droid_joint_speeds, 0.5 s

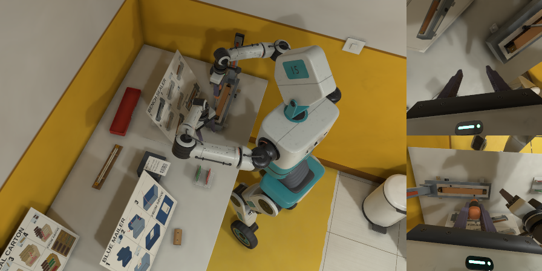R joints 101 1 -84 69 98 -100 47, 478 41 233, 0 0 -100, -38 93 -1, 29. L joints 108 45 -121 110 -72 68 53, 390 187 76, -15 -11 -98, -5 -99 11, 72. Torso joints 328. Base. Camera -275 925 1788, 34 -36 -87, -68 -73 4

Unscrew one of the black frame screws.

[0.05, 0.02, -0.08, 0.02, 0.08, 0.06, 2.03, 1.00, 0.00, 0.00, 0.00, 0.00, 0.00, 0.00, 0.00, 0.44, 0.001, 0.000, 0.000, 0.000]
